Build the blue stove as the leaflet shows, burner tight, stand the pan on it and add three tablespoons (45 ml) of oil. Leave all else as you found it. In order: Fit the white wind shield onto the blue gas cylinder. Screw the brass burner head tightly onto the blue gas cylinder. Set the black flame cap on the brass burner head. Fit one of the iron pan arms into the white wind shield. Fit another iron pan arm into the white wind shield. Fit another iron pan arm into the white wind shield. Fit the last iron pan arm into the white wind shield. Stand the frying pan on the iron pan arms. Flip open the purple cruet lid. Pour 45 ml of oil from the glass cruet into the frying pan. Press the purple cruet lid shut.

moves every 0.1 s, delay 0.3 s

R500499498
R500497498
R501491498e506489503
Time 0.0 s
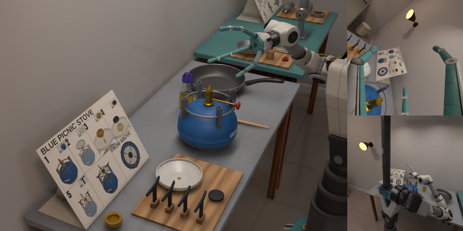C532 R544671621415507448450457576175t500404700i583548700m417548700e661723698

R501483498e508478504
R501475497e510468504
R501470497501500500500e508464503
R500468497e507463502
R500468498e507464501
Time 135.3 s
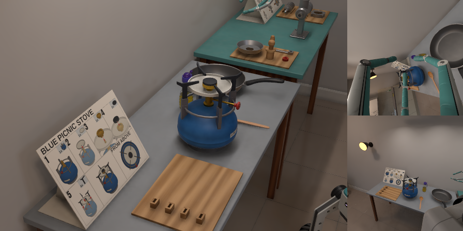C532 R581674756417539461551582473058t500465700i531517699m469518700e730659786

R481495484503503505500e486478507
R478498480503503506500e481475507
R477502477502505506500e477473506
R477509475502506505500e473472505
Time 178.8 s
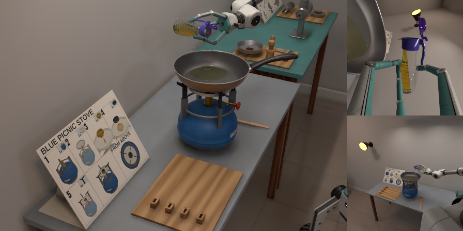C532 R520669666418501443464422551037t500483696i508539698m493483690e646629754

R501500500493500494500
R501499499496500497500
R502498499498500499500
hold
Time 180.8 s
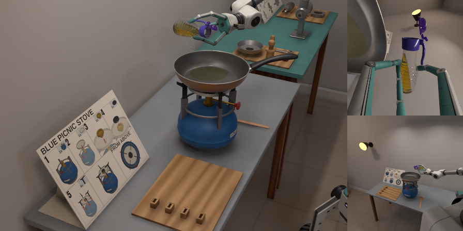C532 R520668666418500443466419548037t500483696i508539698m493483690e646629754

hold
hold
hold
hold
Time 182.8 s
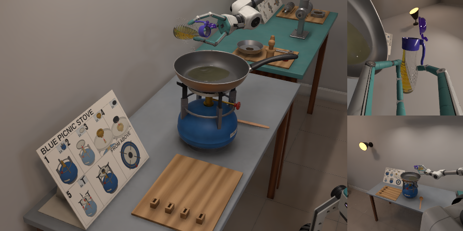C532 R520670666418502442458429557037t500484696i508539698m493483690e645629754

hold
hold
hold
hold
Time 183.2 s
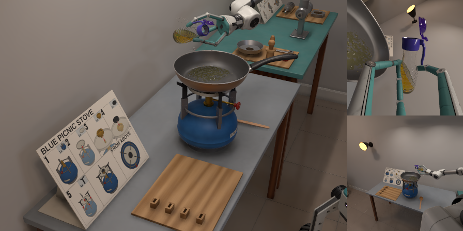C532 R519672667419504442452440564037t500484696i508539698m493483690e645628753

hold
hold
hold
hold
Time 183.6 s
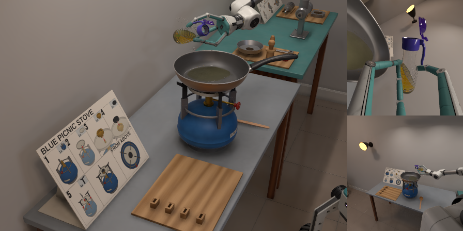C532 R519672667419504442452440564037t500484696i508539698m493483690e645628753

hold
R502497498502500502500
R502495498505500504500
R503494497508500507500e497499497
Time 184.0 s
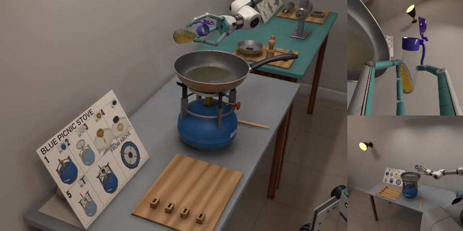C532 R519672667419504442452440564037t500484696i508539698m493483690e645628753

R504493497510500509500
R504493497511500510500
R503492498511500510500
R502491499511500510500
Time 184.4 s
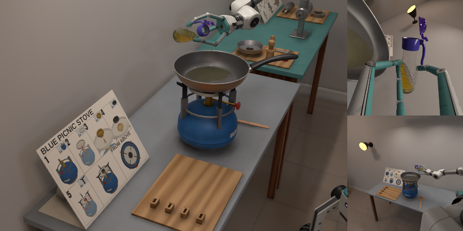C532 R519672667418504442454436561037t500484696i508539698m493483690e645628753

R502490499510500510500
R502490499509500509500
R503492499507500507500
R502493499
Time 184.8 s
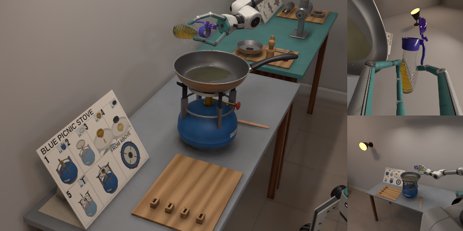C532 R520670666418502442462424552037t500484696i508539698m493483690e645629754

R502495499502500502500
hold
hold
hold
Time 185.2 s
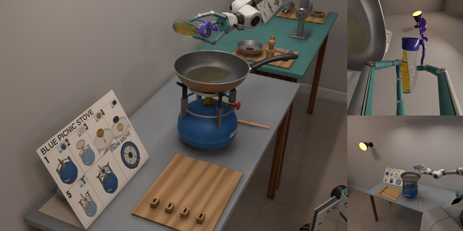C532 R520667666418500442469417545037t500483696i508539698m493483690e646629754

hold
hold
R503497498
hold
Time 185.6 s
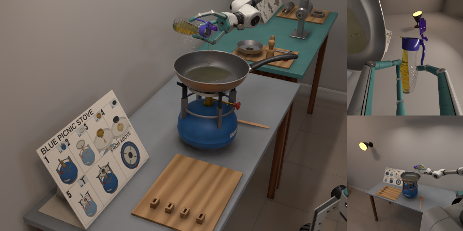C532 R519667666418500442469416545037t500483696i508539698m493483690e646629754

hold
hold
R502497499
hold
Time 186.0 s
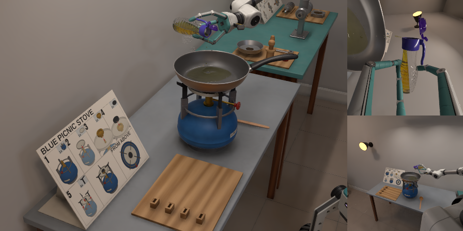C532 R519667666418499442469416545037t500483696i508539698m493483690e646629754

hold
R503501498497501497500
R503505498493501494500
R503508498489500490500
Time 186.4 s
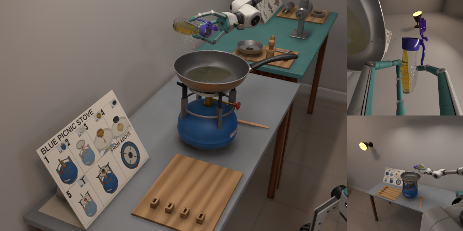C532 R519667666418499442469416545037t500483696i508539698m493483690e646628754

R503507498487500489500
R502506499487500489500
R501504500488500490500
R501503501490500491500
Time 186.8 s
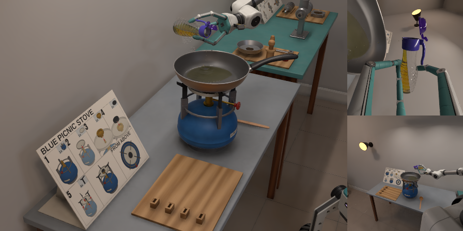C532 R520669666418501443464421550037t500484696i508539698m493483690e646629754

R501502501492500492500e497494496
R501501500495500495500
hold
R502498499
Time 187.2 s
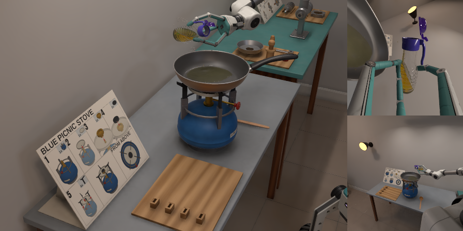C532 R519671667418503442455435561037t500484696i508539698m493483690e645629753

hold
hold
hold
hold
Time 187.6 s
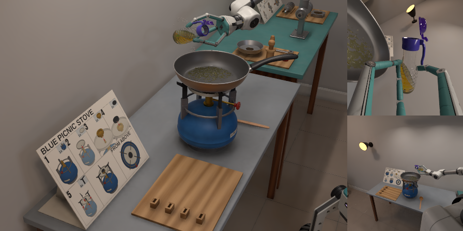C532 R519672667419504442452440564037t500484696i508539698m492483690e645628753

hold
hold
hold
hold
